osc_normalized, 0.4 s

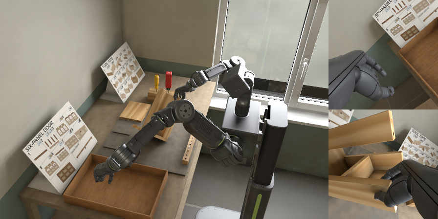R 411 -257 1044, 8 16 -98, 97 -26 4, 9, tips 13 28 104, 18 50 105, 3 50 105, -10 50 102, -24 46 92. L 540 478 1111, 0 0 -100, -100 1 0, 14, tips 13 -21 104, 13 -58 105, 5 -37 62, -8 -34 56, -18 -32 50. Base. Camera 70 1301 2134, 21 -78 -58, -96 -28 2

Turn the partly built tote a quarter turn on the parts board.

[-0.018, -0.056, -0.039, 0.066, -0.023, 0.004, 1.00, 0.000, 0.000, 0.000, 0.000, 0.000, 0.000, 0.000, 0.000, 0.000, 0.000, 0.000, 0.000, 0.000, 0.000, 0.000, 0.000, 0.000, 0.000, 0.000, 0.000, 0.000, 0.65, 0.000, 0.000, 0.000, 0.000, 0.000, 0.000, 0.000, 0.000, 0.000, 0.000, 0.000, 0.000, 0.000, 0.000, 0.000, 0.000, 0.000, 0.000]
